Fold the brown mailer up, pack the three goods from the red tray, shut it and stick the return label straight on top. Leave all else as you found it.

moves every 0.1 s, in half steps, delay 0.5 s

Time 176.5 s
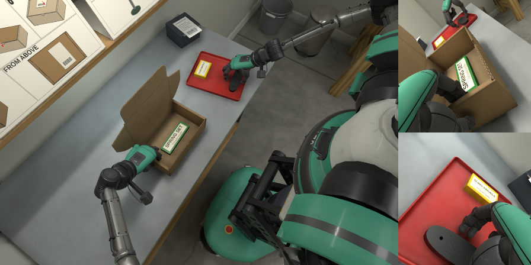C564 R547699413499600501406498534050t515514624i524579626m506579625r490540566l479539560e640602406 L469692314508598517450519415005t515460624i524441625m506440625r490457556l478458550e490618221

Rt500499500i500500499m500498500
Rt500505499i500497499m500499499r500500499l500500499
Rt501512498i499494498m500497498r500500497l500500498
Rt501517497i499492499m500494498l501500497
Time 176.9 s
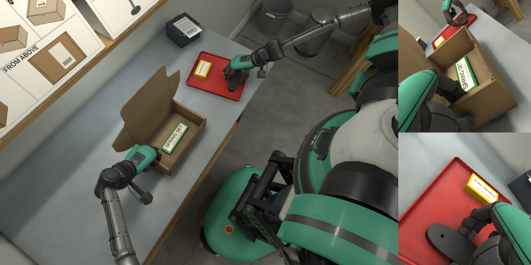C564 R547698413499600501406499534039t515518624i524572626m506573625r490540566l479539560e640602406 L469692314508598517450519415005t515460624i524441625m506440625r490457556l478458550e490618221

R500492500t501515497r500500497
R500480500r500500497l501501497
R500458500i499492498r500500497
R500436500i499491498m500493498r500500497l500500498
R500446500r500500497l500500498
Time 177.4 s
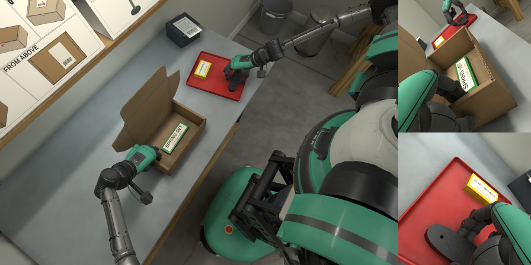C564 R547698413499600501406499534036t515519624i524570625m506570625r490540564l479539558e640602406 L469692314508598517450519415005t515460624i524441625m506440625r490457556l478458550e490618221

R501476498
R500496500i499492498r500501498l500501498
hold
hold
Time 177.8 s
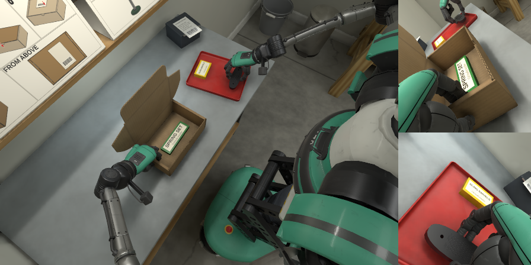C564 R547692413498600501406498534035t515520624i524570626m506570625r490540561l479540555e642601406 L469692314508598517450519415005t515460624i524441625m506440625r490457556l478458550e490618221

Rr499501499l500501499
R499486497
R490448494500502500500
R480422485500504500500r500501499
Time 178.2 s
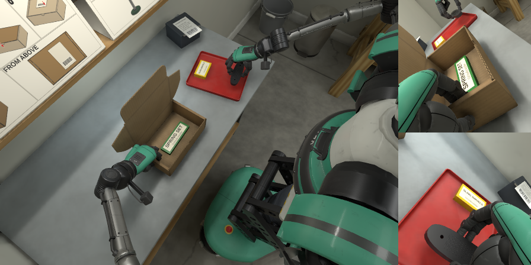C564 R547687413498600501406498534035t515520624i524569626m506570625r490541558l479540553e645600405 L469692314508598517450519415005t515460624i524441625m506440625r490457556l478458550e490618221

R468440474500506500500
R458472465500508500500
R453490463500510500500
R453490463501510498500
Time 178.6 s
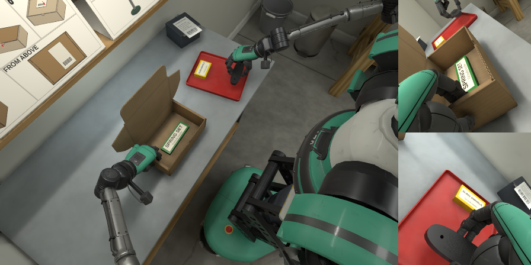C564 R547685413499600501406498535035t515520624i524569625m506570625r490542557l478541552e646599404 L469692314508598517450519415005t515460624i524441625m506440625r490457556l478458550e490618221

R453490461500510500500
R453490461500510500500e437500515
R453492461500510500500
R453490463500510500500
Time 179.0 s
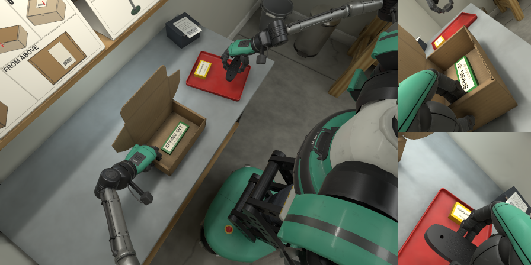C564 R539675407498600501408498539035t515520624i524569625m506570625r490542556l478541551e644599405 L469692314508598517450519415005t515460624i524441625m506440625r490457556l478458550e490618221

R456494460500508500500
R459494459500508500500t502515497r500501499
R459494459500508500500
R455494453502506501500
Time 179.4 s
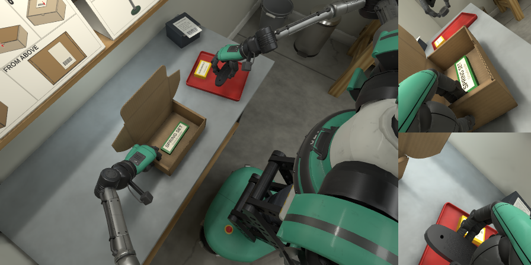C564 R529673399499600501411499546035t515520624i524569625m506570625r490542556l478541551e632600409 L469692314508598517450519415005t515460624i524441625m506440625r490457556l478458550e490618221

R448496433e416504493
R440498416
R437500407500500500500
R438502405
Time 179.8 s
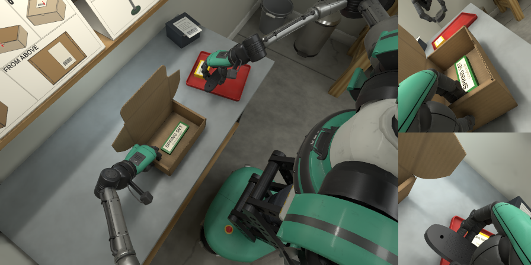C564 R520672391499600501415499552035t515520624i524569625m506570625r490543556l478541551e619601411 L469692314508598517450519415005t515460624i524441625m506440625r490457556l478458550e490618221

R438500405e402514459
R439502407e405510452
R439504407e409512443
R445516414e422520442
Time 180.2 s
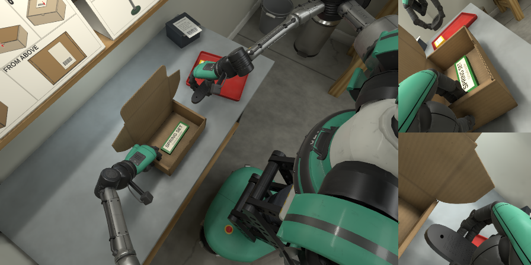C564 R508671376499600501416498553035t515520624i524569625m506570625r490543556l478541551e601603409 L469692314508598517450519415005t515460624i524441625m506440625r490457556l478458550e490618221

R459540437499500502500e447528450
R479566463e472538464 Lt501486495m500507497
R491578485e488540476
R500578496e496538483
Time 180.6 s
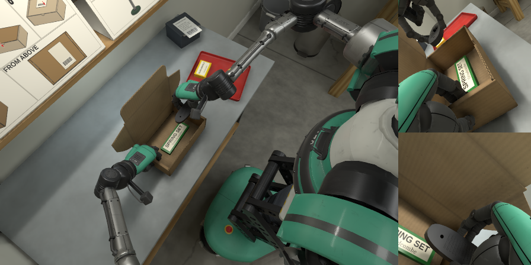C564 R494672356499600501416499554035t515520624i524569625m506570625r490543556l478541551e580606400 L469692314508598517450519415005t515460624i524441625m506440625r490457556l478458550e490618221

R502556501e502524490
R504534502
R501518503
R502514501
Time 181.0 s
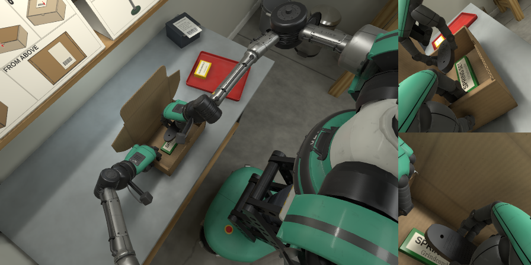C564 R486682344499600501416498554035t515520624i524570625m506570625r490543556l478541551e567612389 L469692314508598518450519415005t515460624i524441625m506440625r490457556l478458550e490618221

hold
hold
hold
Rt501510499i500495499m500496499
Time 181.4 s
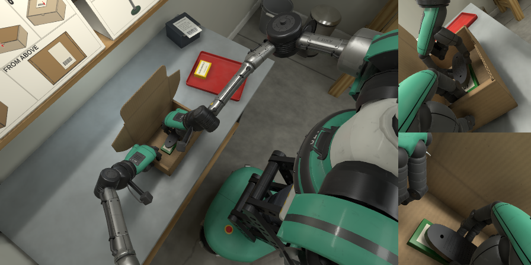C564 R486693344499600501415498553035t515520624i524570625m506570625r490543556l478541551e567617386 L469692314508598517450519415005t515460624i524441625m506440625r490457556l478458550e490618221

Rt500502500i500499500m500499500
Rt500499500i500501500m500501500
Rt500499500i500502500m500502500
Rt500499500i500502500m500502500
Rt500498500i500502500m500502500
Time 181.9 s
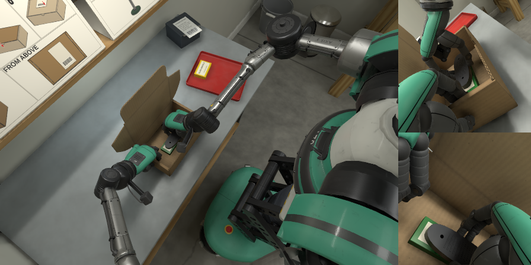C564 R486694345498600501416498553035t515520624i524570625m506570625r490543556l478541551e567619386 L469692314508598517450519415005t515460624i524441625m506440625r490457556l478458550e490618221

Rt500494500i500509500m500508500r500499502l500499502
Rr500497503l500499504
Rt500498500m500506500r500498506l500499503
Rr500499504l501499505
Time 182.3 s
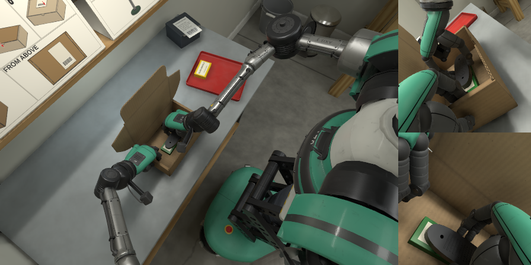C564 R486694345498600501415498553039t515517624i524572626m507572625r490543556l478541551e567619386 L469692314508598517450519415005t515460624i524441625m506440625r490457556l478458550e490618221

R500492500
R500464500r500500502l501499504
R501434503r500500502l500500502
R503412508r500500502e503456523
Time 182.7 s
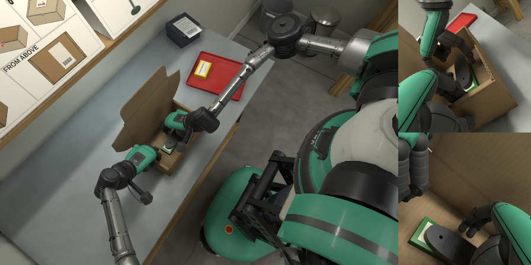C564 R486694345498600501416498553052t515512624i524580626m507579625r490541558l478540554e567618386 L469692314508598517450519415005t515460624i524441625m506440625r490457556l478458550e490618221

R511410520t500496500i500504500m500504500r500500502l500500501e515450532
R532430548t500495500i500505500m500505500r500500502e543460548
R548458572r500500502e565470557
R548482572e566482549
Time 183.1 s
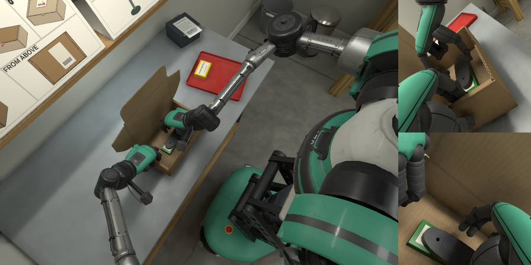C564 R486689344498600501416498554052t515513624i524581626m507580625r490540563l479539559e567617387 L469692314508598517450519415005t515460624i524441625m506440625r490457556l478458550e490618221

R541494558e556488536
R535498551
R533500551
R533500551
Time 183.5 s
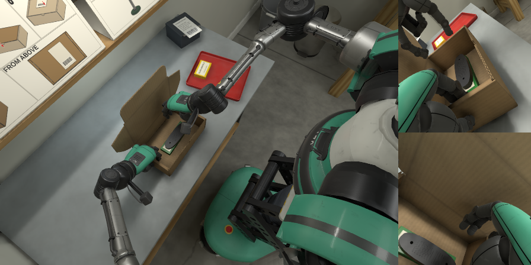C564 R491673351498600501416498554060t515510624i524585626m507584625r490540565l478539560e571608394 L469692314508598518450519415005t515460624i524441625m506440625r490457556l478458550e490618221

R533498551
R535498551
R533498551e553486518
R533500551e552484515
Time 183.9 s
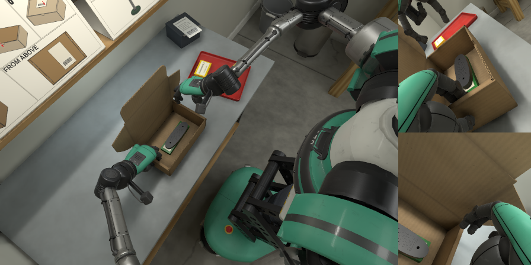C564 R499672364498600501416498554062t515508624i524585626m507585625r490540566l478539560e584605403 L469692314508598517450519415005t515460624i524441625m506440625r490457556l478458550e490618221

R530500552
R530498554
R529500560500498500500
R522502583501492498500
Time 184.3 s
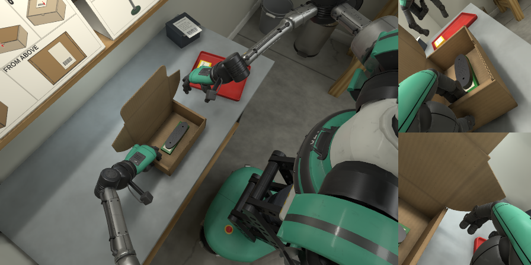C564 R507671375498600501416498554062t515508624i524585626m507585625r490540566l478539560e596604407 L469692314508598517450519415005t515460624i524441625m506440625r490457556l478458550e490618221

R513506603501488498500
R501508613500486500500
R492510614500484500500e517488501
R488510612500482500500e502488501
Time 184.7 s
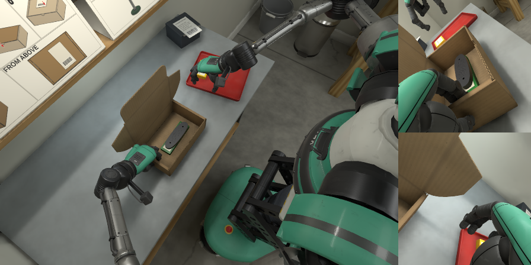C564 R513671386498600501415498553062t515508624i524585626m507585625r490540566l478539560e607602410 L469692314508598517450519415005t515460624i524441625m506440625r490457556l478458550e490618221

R488520601499484502500
R493546569499490502500
R497560533502494501500
R501542509
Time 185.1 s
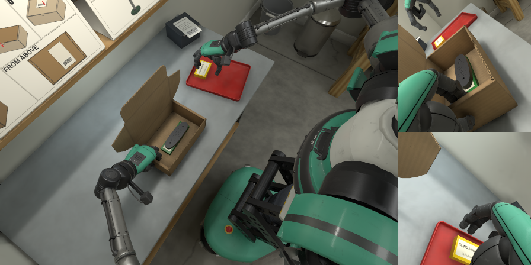C564 R516673407499600501411499546062t515508624i524585626m507585625r490540566l478539560e618601411 L469692314508598517450519415005t515460624i524441625m506440625r490457556l478458550e490618221

hold
hold
hold
hold
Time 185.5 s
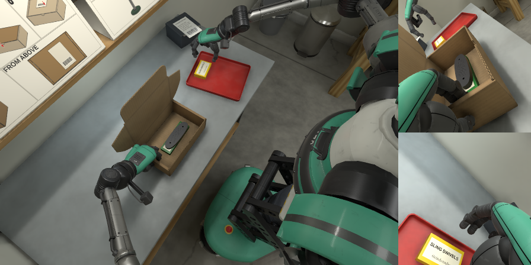C564 R514679425499600500407499537062t515508624i524585626m507585625r490540566l478539560e616600411 L469692314508598517450519415005t515460624i524441625m506440625r490457556l478458550e490618221

hold
R498500499
hold
hold
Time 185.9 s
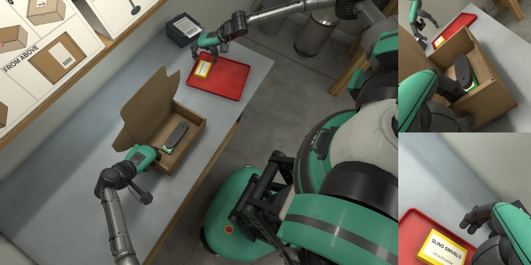C564 R514683426499600501407499536062t515508624i524585626m507585625r490540566l478539560e615602410 L469692314508598517450519415005t515460624i524441625m506440625r490457556l478458550e490618221

R499526497500498500500
R498550495500494500500
R499556497
R500544500
R505526498
R510512498
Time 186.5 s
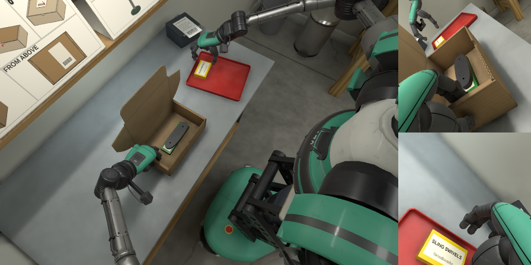C564 R514683426499600501407499536062t515508624i524585626m507585625r490540566l478539560e615602410 L469692314508598517450519415005t515460624i524441625m506440625r490457556l478458550e490618221

R510504496
R510506496
R507516499
R504524500e492504499
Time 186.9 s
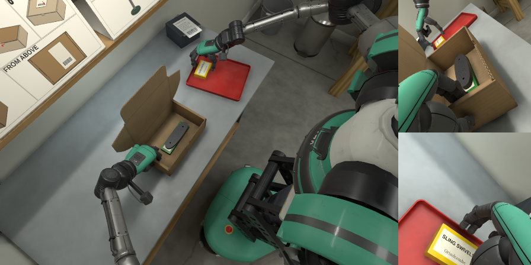C564 R513693426499600501406499533062t515508624i524585626m507585625r490540566l478539560e611607410 L469692314508598517450519415005t515460624i524441625m506440625r490457556l478458550e490618221

R501518498
hold
hold
R502500501
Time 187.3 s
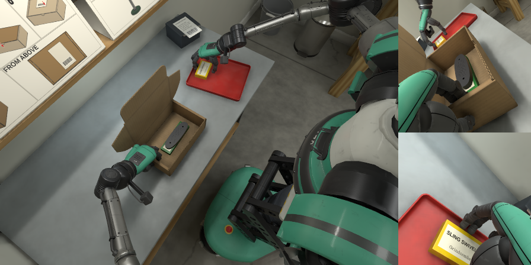C564 R515695425499600501406499534062t515508624i524586626m507585625r490540566l478539560e613607410 L469692314508598517450519415005t515460624i524441625m506440625r490457556l478458550e490618221

R500498500t500504500i500498500m500497500
R500496500t500506500i500496500m500495500
Rt500506500i500496500
Rt500505500i500495500m500495500
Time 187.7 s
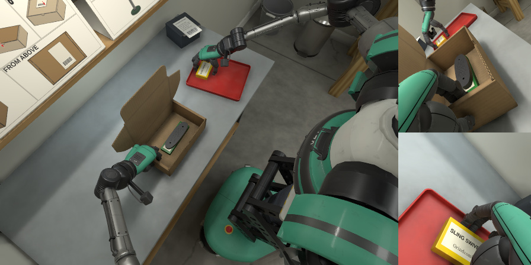C564 R516698425499600501406498534062t515508624i524586626m507585625r490540566l478539560e612608410 L469692314508598518450519415005t515460624i524441625m506440625r490457556l478458550e490618221

Rt500504500i500495500m500495500
Rt500504500i500495500m500495500
Rt500501500i500499500m500499500
Rt500507499i499498499m500498499r500500499l500500499
Rt501513498i499495499m500495498r500500497l501500497
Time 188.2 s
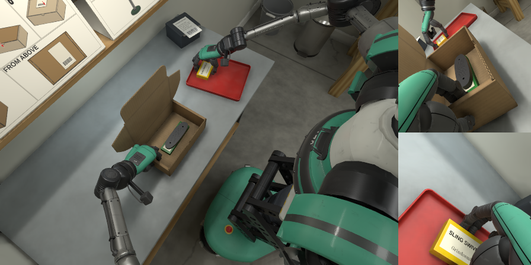C564 R516698425499600501406499533053t515514624i524582626m507581625r490540566l478539560e612608410 L469692314508598517450519415005t515460624i524441625m506440625r490457556l478458550e490618221

Rt501515498i499493499m499493498
R500498500r500500497l501501497
R500488500t501514498i500492499m500492498r500500497l501500497
R500474500r500500497l500500498
R500450500m500492499r500500497l500500498
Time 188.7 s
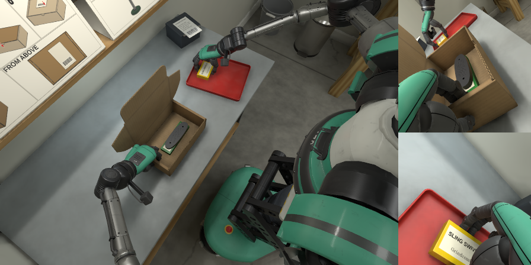C564 R516698425499600501406499533049t515515624i524579625m507579625r490540565l478539559e612608410 L469692314508598517450519415005t515460624i524441625m506440625r490457556l478458550e490618221

R500436500
R500452500r500501497l500501498
hold
hold
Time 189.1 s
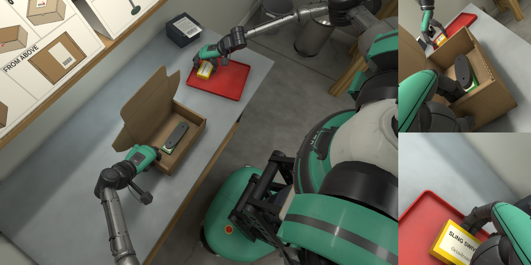C564 R516696425499600501406499533047t515516624i524578625m506578625r490540561l479540555e612607410 L469692314508598517450519415005t515460624i524441625m506440625r490457556l478458550e490618221

Rr499501499l500501498
R501492498
R501456492
R500424478500504500500t500515498r500501499
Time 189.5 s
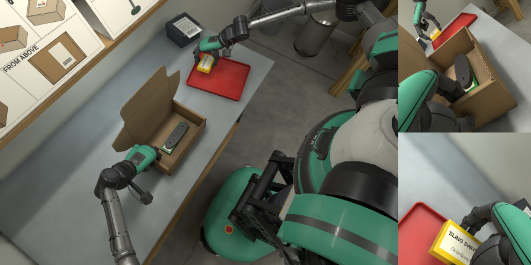C564 R516686425499600501406498534047t515516624i524578625m507578625r490541558l479540553e616604410 L469692314508598517450519415005t515460624i524441625m506440625r490457556l478458550e490618221

R502432442500510500500e519476501
R506462407500518500500e506488500
R505480389500520500500e496500500
R502484386500520500500e480508500
